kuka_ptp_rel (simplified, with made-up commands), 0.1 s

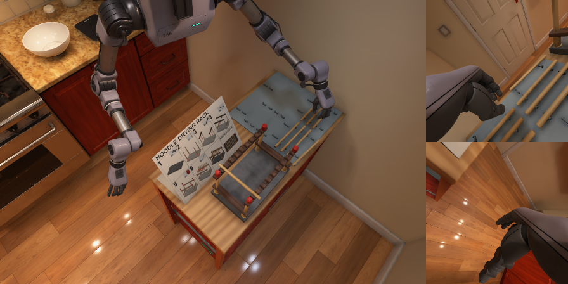R joints -17 23 97 -5 -69 0, 299 -495 46, -40 -46 -79, 91 -8 -41, 96, tips 15 -12 123, 26 105 124, 5 106 125, -16 106 122, -40 102 103. L joints -2 39 91 39 -49 2, 485 500 131, 5 -2 -100, -100 -2 -5, 17, tips 15 -31 124, 22 -63 125, 5 -62 125, -11 -40 66, -27 -38 59. Torso joints 692. Base. Camera 933 -335 1204, -44 25 -86, 48 88 0

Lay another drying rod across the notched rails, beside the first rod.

R: PTP_REL {A1 -0.05, A2 0.02, A3 0.02, A4 0.01, A5 0.01, A6 0.02}
L: PTP_REL {A1 0.81, A2 0.09, A3 -3.90, A4 -0.95, A5 1.64, A6 1.92}
L: GRIP(17.3)
